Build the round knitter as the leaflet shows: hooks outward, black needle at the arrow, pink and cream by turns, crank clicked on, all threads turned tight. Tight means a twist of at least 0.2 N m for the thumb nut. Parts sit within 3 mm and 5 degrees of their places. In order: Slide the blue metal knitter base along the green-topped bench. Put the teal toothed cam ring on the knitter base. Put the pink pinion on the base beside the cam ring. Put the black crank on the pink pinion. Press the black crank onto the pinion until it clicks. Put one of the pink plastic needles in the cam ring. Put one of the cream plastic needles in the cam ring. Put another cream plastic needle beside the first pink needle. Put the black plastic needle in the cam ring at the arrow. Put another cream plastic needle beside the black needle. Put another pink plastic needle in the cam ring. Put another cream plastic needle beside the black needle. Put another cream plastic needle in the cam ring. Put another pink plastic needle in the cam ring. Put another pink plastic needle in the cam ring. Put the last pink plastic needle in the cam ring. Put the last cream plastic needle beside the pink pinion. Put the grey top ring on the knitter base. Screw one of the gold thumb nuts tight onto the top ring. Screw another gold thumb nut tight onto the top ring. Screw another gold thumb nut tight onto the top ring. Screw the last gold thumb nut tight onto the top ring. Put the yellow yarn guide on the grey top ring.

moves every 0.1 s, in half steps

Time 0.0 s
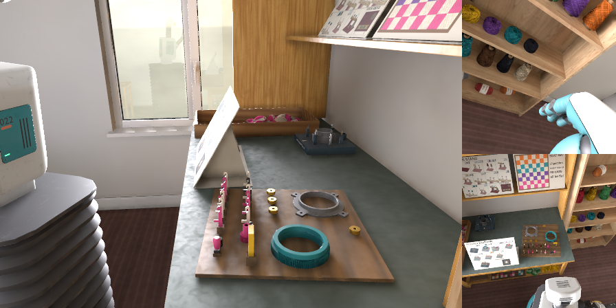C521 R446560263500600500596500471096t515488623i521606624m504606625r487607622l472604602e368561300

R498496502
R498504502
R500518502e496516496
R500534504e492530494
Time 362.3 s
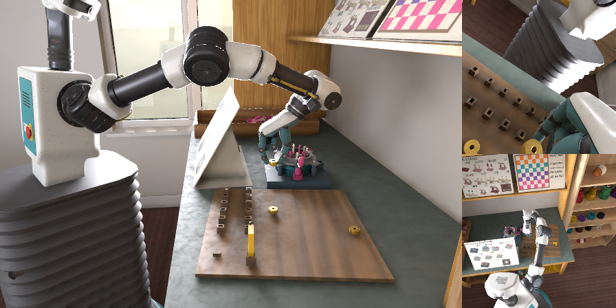C521 R528585463500600500400500506011t515527625i515563626m506544565r490542559l478541553e487514434

R498496500 B518502503
B528504505
B536505506
B542506506
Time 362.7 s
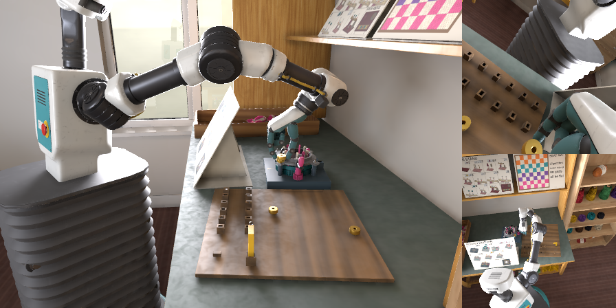C521 R537585474500600500400500505011t515527625i515563625m506544566r490542559l478541553e494514443

B545506507
B546506507
B545505507
B541505506
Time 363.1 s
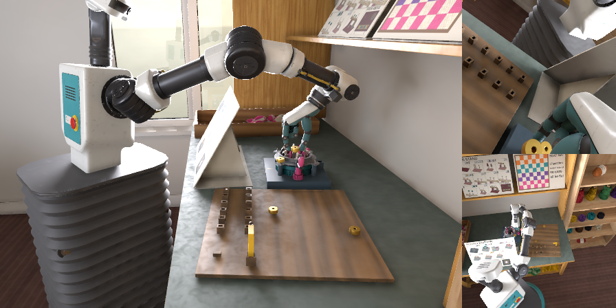C521 R549585492500600500400500503011t515527625i515563625m506544566r490542559l478541553e507514459

B535504506
B526503504
B518502503
hold
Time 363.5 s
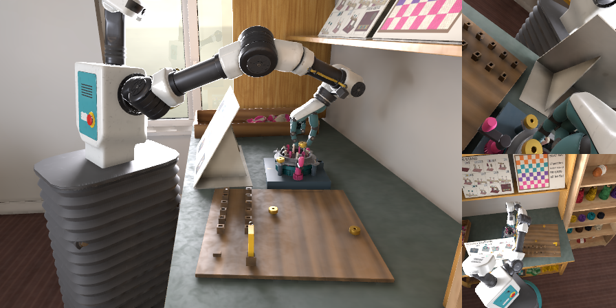C521 R556585501500600500400500502011t515527625i515563625m506544566r490542559l478541553e515514469

hold
hold
hold
hold
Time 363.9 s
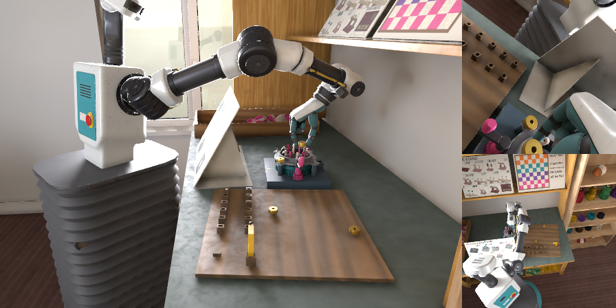C521 R556585501500600500400500502011t515527625i515563625m507544566r490542559l478541553e515514470

hold
hold
hold
hold
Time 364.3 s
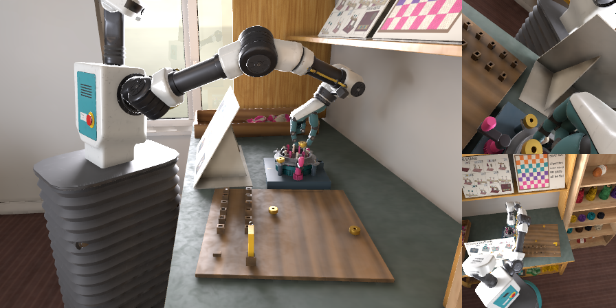C521 R556585501500600500400500502011t515527625i515563625m506544566r490542559l478541553e515514470

R504496496500474500500
R514496495500446500500
R522496497500430500500
R528498496500428500500t500507498l501500501
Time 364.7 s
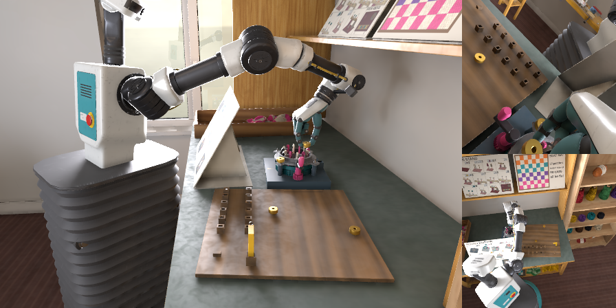C521 R559585500500600500405500468011t515527625i515563625m507544566r490542559l478541553e517513477

R532506498500430500500
R534518500500432498500
R526538502498450498500i501493498
R514548501498470498500t500508498i501491498m500500499r500500499l500500499
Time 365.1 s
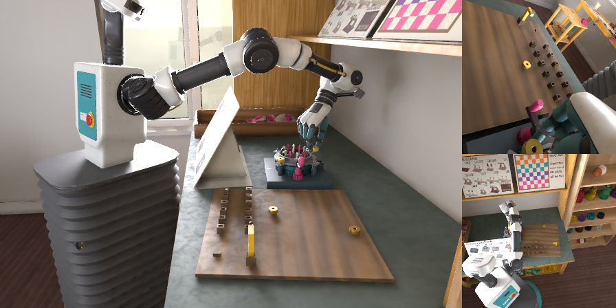C521 R566591500500600500424500434011t515527624i515563625m507544566r490542559l479541554e518514486

R504538500t500507498i501492498
Rt500506499i501494499
hold
Rm500500501
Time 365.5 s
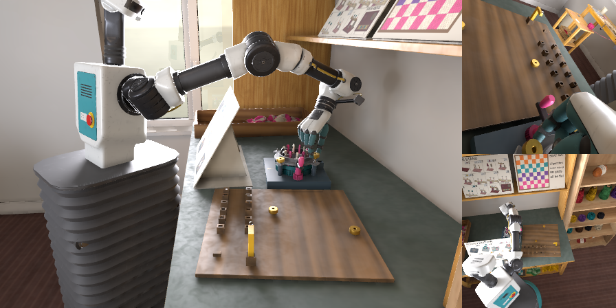C521 R566595500500600500426500432011t515527624i515564626m507544566r490542558l478540553e519516487

Rr500500501l500500501
R496498502
R498502504500500502500
R498506504
R498508502
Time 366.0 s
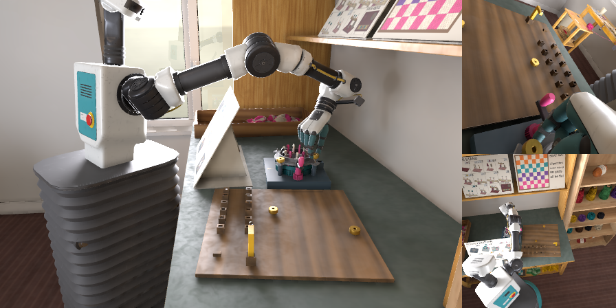C521 R566596501499600500426499432011t515527624i515564626m507544566r490542559l478540554e519517488

R496508500
R496508498502500500500
R496506498
hold
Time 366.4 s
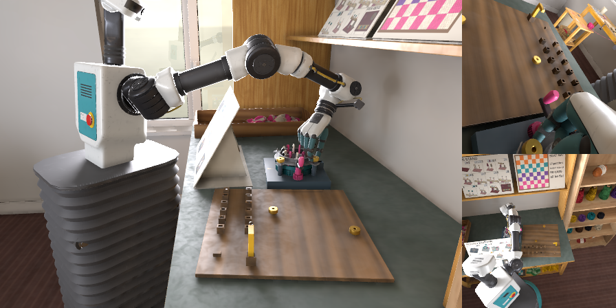C521 R566598501499600500426500432011t515527624i516564626m507544566r490542559l478540554e519518488

hold
R498498500t501504499i501495499
R500496500t500501500i500498500
R500496502t500499500i500501500
R502496500t500497500i500503500
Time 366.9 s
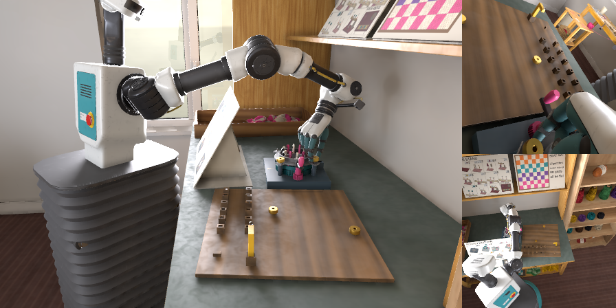C521 R567598501499600500426500432012t514527624i515565626m507544566r490542559l478540554e520519489

R505498490t500494500i500504499
R513498483498500498500t500497500
R524498496i500503500
R529496518i500502500m500499504r500499503l500500502
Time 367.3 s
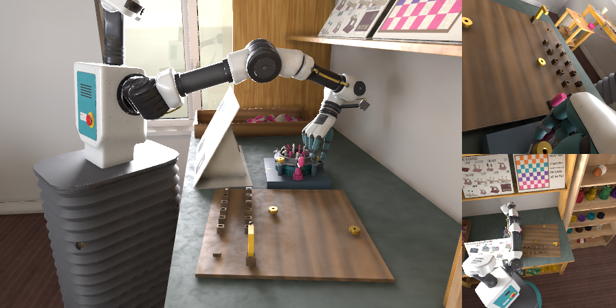C521 R570598499500600500426500432018t514523624i515569625m507544566r490542559l478540554e520521489

R514496525m500499505r500499505
R489496517m500500505
R473494516i499494499l500500502
R469496524502500500500i499493499
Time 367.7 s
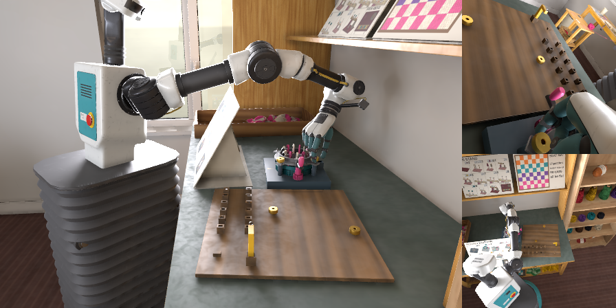C521 R570598502500600499427499432021t514523624i516576626m507544572r490541564l478540557e521522492

R478496531i498491499
R484496527i499489499
R467496490i500488498l501499501
R449496453i501490498
